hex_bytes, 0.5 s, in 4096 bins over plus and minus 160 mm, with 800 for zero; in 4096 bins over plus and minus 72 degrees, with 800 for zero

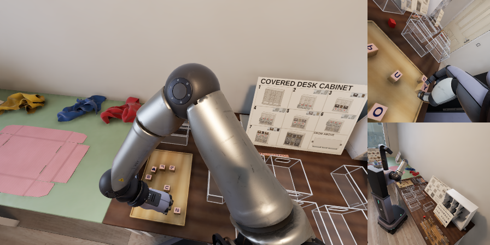R -65 552 125, 3 100 -1, 98 -3 -21, 9, tips 13 23 104, 14 52 105, 5 37 57, -8 34 51. Base. Head -20 49. Camera 611, 0 76 66, 100 0 0

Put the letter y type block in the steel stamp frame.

B8C7F45FE7FB817628FFF80080080080080080080180E7CB80080D7D9800800800800800
